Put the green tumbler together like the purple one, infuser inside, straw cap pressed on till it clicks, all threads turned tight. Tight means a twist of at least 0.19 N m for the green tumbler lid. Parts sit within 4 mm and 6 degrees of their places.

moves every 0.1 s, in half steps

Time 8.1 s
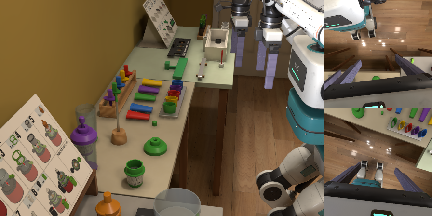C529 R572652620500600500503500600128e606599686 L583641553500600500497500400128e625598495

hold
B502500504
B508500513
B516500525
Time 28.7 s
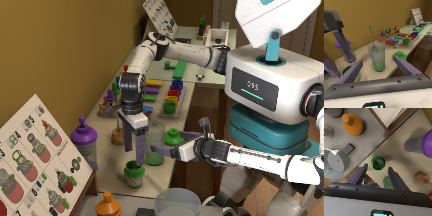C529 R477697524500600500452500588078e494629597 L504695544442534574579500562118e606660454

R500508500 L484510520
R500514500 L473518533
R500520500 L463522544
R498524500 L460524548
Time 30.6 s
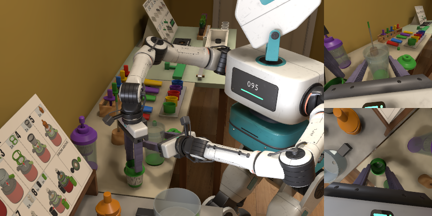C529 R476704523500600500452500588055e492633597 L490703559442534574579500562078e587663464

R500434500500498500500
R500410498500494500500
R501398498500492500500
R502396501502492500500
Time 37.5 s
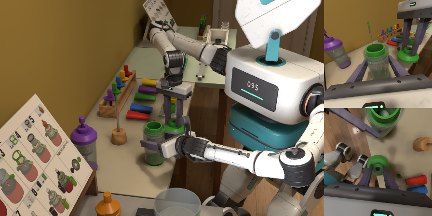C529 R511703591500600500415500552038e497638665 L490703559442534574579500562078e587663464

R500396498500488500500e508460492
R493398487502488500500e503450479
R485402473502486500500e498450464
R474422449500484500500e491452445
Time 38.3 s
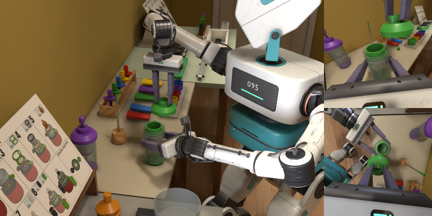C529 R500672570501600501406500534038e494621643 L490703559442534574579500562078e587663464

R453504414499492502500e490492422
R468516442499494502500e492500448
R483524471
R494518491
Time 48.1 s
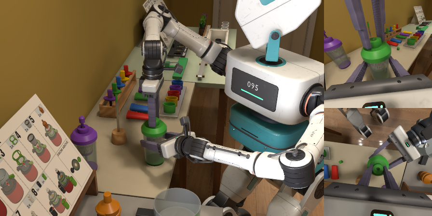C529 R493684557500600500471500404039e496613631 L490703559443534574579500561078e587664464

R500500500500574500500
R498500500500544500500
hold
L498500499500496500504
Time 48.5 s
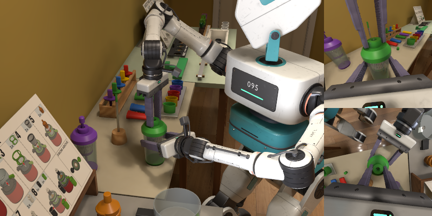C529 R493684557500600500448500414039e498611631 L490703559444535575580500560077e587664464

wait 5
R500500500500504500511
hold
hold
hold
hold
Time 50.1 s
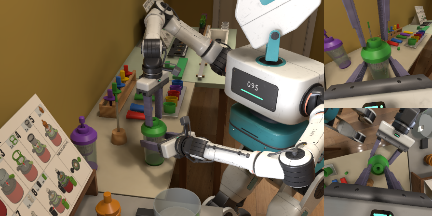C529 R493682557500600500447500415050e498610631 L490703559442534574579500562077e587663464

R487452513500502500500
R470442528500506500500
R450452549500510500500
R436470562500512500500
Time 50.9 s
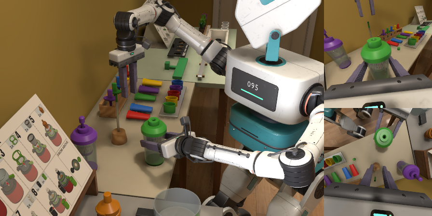C529 R469667580500600499435500424034e500613646 L490703559442534574579500562077e587663464

R433482565502510501500
R439488557500510500500
R460502538
R481518517502502501500
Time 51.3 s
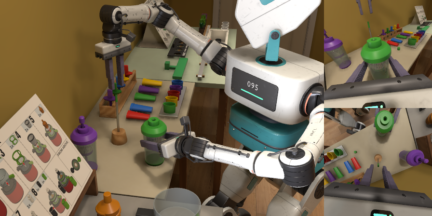C529 R458666590501600499431500428034e499616650 L490703559442534574579500562077e587663464

R495516503
hold
R500500500
hold
R500502500
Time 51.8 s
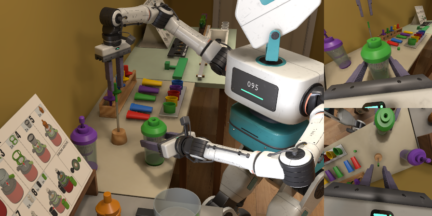C529 R457667591500600500431500428034e499617650 L490703559442534574579500562077e587663464

R500512500
R500524500
R500538498
R500544498
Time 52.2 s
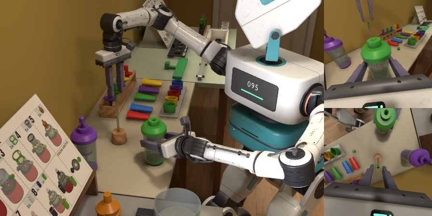C529 R457672590500600500431500428034e498619652 L490703559442534574579500562077e587663464

R500538500e498510509
R500526500498500500473e499504506
R502514500e499506504
R500506500500500500500e496510501
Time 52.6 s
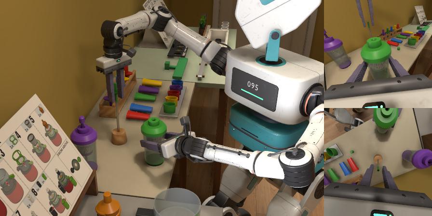C529 R457679590500600500431500428034e498620653 L490703559442534574579500562077e587663464

R500502500
hold
hold
hold
R500500500500500500497
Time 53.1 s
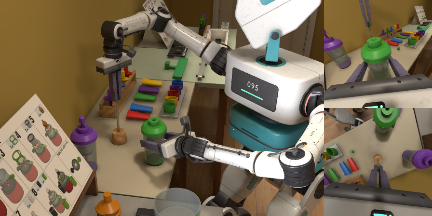C529 R457679590500600500431500428008e498621653 L490703559442534574579500562077e587664464

hold
hold
R500486500
R500466500
R501436498
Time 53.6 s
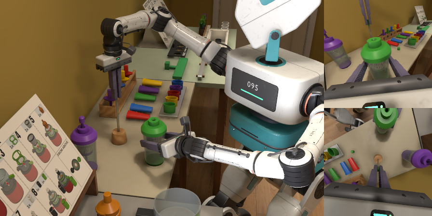C529 R457675590500600500431500428007e498620652 L490703559442534574579500562077e587663464

R505414495
R520410481
R537418465
R550426451
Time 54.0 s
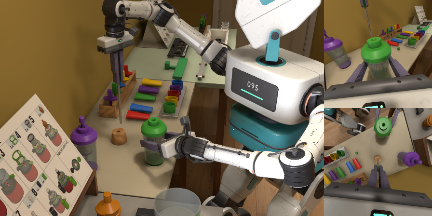C529 R462656586500600500431500428007e500613646 L490703559442534574579500562077e587664464

R557432446e521454456
R559436443
R559436443
R561440443
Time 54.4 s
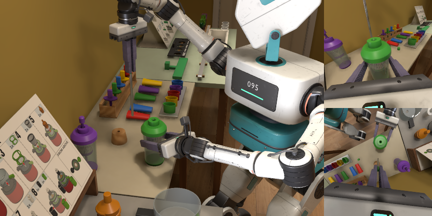C529 R475642574500600500431500428008e505603636 L490703559442534574579500562077e587664464

R564448440
R567466437
R565484437
R549498454
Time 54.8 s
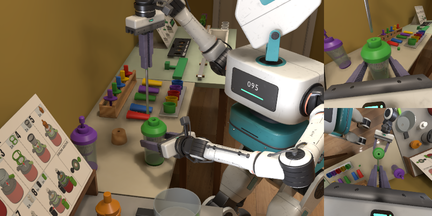C529 R489633560500600500431500428008e510597625 L490703559442534574579500561077e587664464

R528506471
R511506487
hold
hold
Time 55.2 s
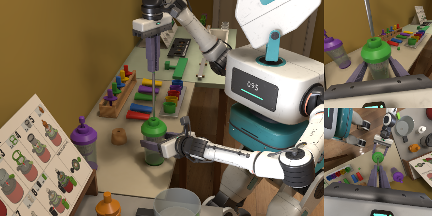C529 R493634556500600500431500428008e511597623 L490703559442534574579500562077e587664464

hold
hold
R500510500
R500524502
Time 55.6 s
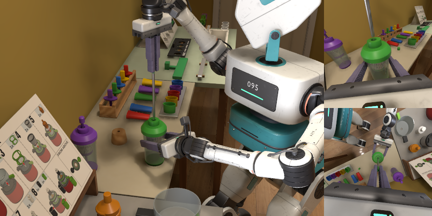C529 R493635556500600500431500428008e510597623 L490703559442534574579500562077e587664464

R498536500e493504516
R498546500
R500562500
R500578500
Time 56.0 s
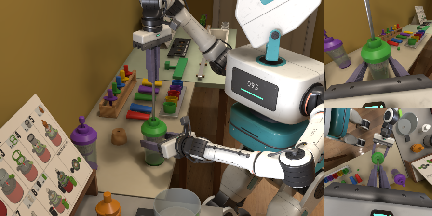C529 R493644556500600500431500428008e508599627 L490703559442534574579500562077e587664464

R500582500
R500582500
R500582500
R500580500
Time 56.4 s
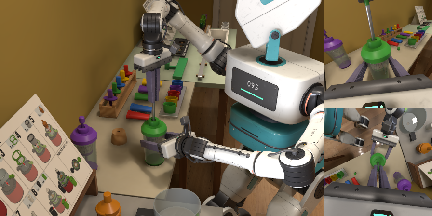C529 R493665556500600500431500428008e503604630 L490703559442534574579500562077e587663464

R500568500e489516507
R502556500
R502538500
R500524500500500500522
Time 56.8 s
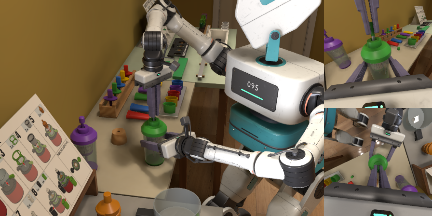C529 R493677556500600500431500428008e501608631 L490703559442534574579500562077e587664464

R500510500
hold
R500500500
R500500500
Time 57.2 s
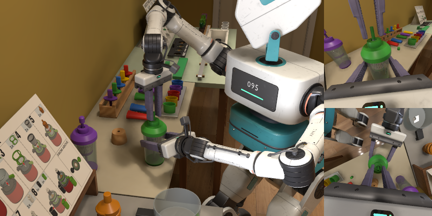C529 R493679556500600500431500428028e500608631 L490703559442534574579500562077e587663464

hold
hold
hold
R500486500
R500468502500500500508
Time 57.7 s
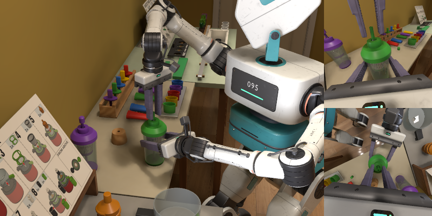C529 R493678556500600500431500428030e500608631 L490703559442535574579500562077e587663464

R501444512
R499432529
R498454560
R500488588
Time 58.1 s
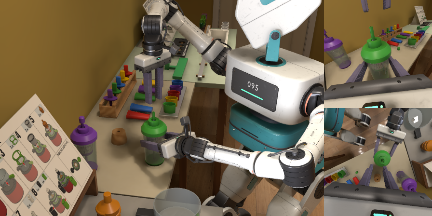C529 R493666566500600500431500428038e503606638 L490703559442534574579500562077e587664464

R500518597
R499536593e504540589
R500550586e499556582
R500560580e493574576
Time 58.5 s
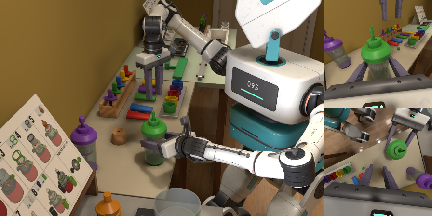C529 R493674586500600500431499428038e503616658 L490703559442534574579500562077e587663464

R497564577
R499564576
R500564578e514592567
R500564578
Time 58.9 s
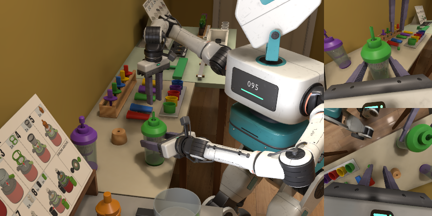C529 R492689603500600500431499428038e505635674 L490703559442534574579500562077e587663464

R499564576
R500566572
R500574560
R499576541
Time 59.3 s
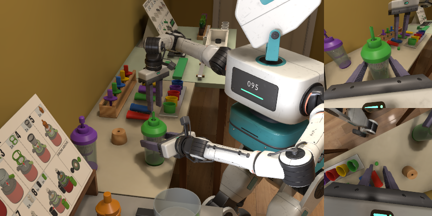C529 R492705618500600500431500428038e514656686 L490703559442535574579500562077e587663464

R499560523
R500540508
R500520502
hold
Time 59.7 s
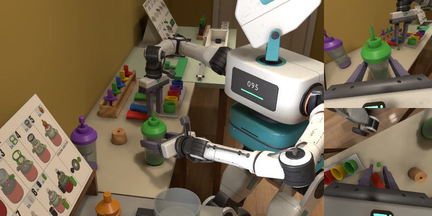C529 R493712620500600500431500428038e518662688 L490703559442535574579500562077e587663464

hold
R498510499
R498524499e503494503
R500538498e505494505
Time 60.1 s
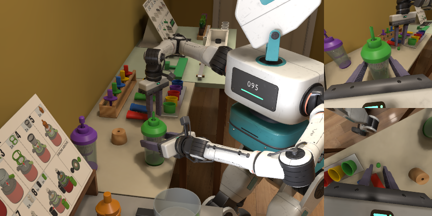C529 R492716619500600500431500428038e518661689 L490703559442535574579500562077e587663464

R500544498e505496505
R500538498
R500526498500500500462
R500514500
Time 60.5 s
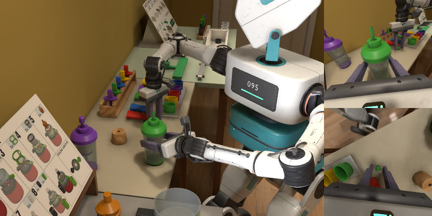C529 R492724619500600500431500428037e518661689 L490703559442534574579500562077e587663464

R500506500
hold
hold
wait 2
R500488500
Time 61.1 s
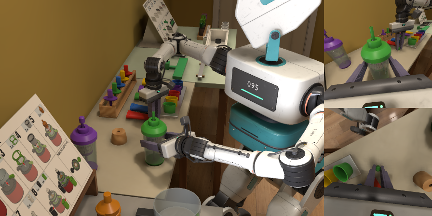C529 R492724619500600500431500428018e518661689 L490703559442534574579500562077e587663464

R500468498
R500442492
R499420486
R500412473
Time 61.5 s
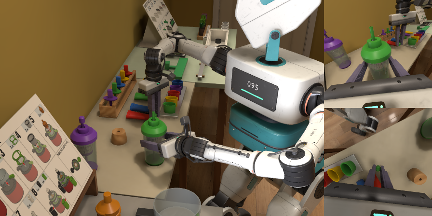C529 R492712617499600500431500428018e516658687 L490703559442534574579500562077e587663464

R501412461
R500418447
R499426434
R500430428e459422440
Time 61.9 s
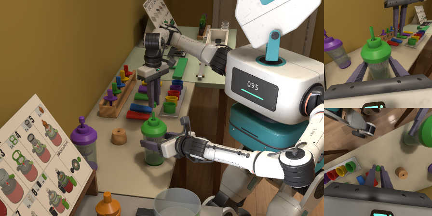C529 R492693606500600501431500428018e505645677 L490703559442534574579500562077e587663464

R501434426
R501434426
R501436426
R501436424
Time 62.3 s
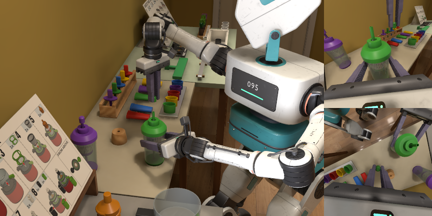C529 R492680592500600501431501428018e498629662 L490703559442534574579500562077e587664464

R500438422
R501450418
R500462412
R499478410
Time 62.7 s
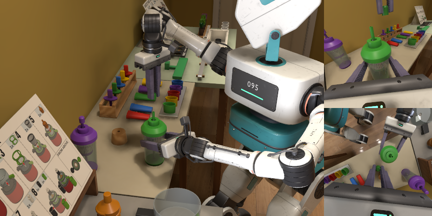C529 R492667571500600501431501428018e496618643 L490703559442534574579500562077e587664464

R500494414e501472424
R501504436
R500506463
R499504486
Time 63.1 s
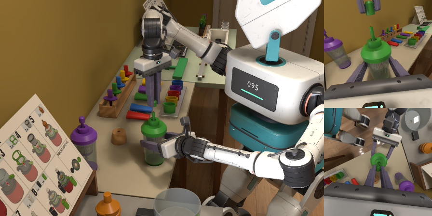C529 R493667557500600501431501428018e496614630 L490703559442534574579500561077e587664464

R499502496
hold
hold
R500512500
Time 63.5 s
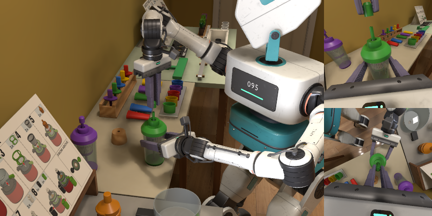C529 R493667556500600500431500428018e496614630 L490703559442534574579500562077e587664464

R498526500
R498530500
R500528500
R500528500
